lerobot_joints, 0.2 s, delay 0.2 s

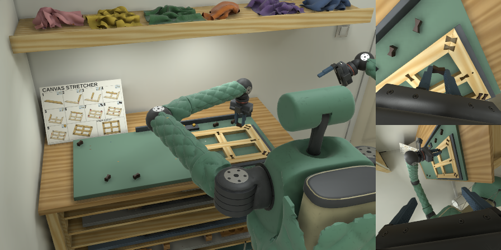R joints 83 83 -67 109 -34 75 -147, 631 -420 361, 3 86 -50, -10 -50 -86, 110. L joints 88 20 -88 91 88 -91 23, 794 -77 103, -1 1 -100, -74 -67 0, 29. Torso joints 582. Base. Camera -743 615 1168, 81 -22 -55, -25 -97 0
{"right_j1.pos": 83.2, "right_j2.pos": 83.4, "right_j3.pos": -66.8, "right_j4.pos": 109.4, "right_j5.pos": -33.7, "right_j6.pos": 74.6, "right_j7.pos": -146.5, "right_grip.pos": 100, "left_j1.pos": 87.7, "left_j2.pos": 19.5, "left_j3.pos": -88.3, "left_j4.pos": 91.1, "left_j5.pos": 87.7, "left_j6.pos": -91.0, "left_j7.pos": 23.5, "left_grip.pos": 26, "t1.pos": 582.0, "forward.pos": 0.0, "left.pos": 0.0, "turn_left.pos": 0.0}

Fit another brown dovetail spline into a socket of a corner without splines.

{"right_j1.pos": 81.6, "right_j2.pos": 83.3, "right_j3.pos": -65.1, "right_j4.pos": 109.6, "right_j5.pos": -34.0, "right_j6.pos": 74.6, "right_j7.pos": -146.3, "right_grip.pos": 100, "left_j1.pos": 87.2, "left_j2.pos": 13.6, "left_j3.pos": -88.9, "left_j4.pos": 84.2, "left_j5.pos": 86.9, "left_j6.pos": -89.8, "left_j7.pos": 25.3, "left_grip.pos": 16, "t1.pos": 583.0, "forward.pos": 0.0, "left.pos": 0.0, "turn_left.pos": 0.0}
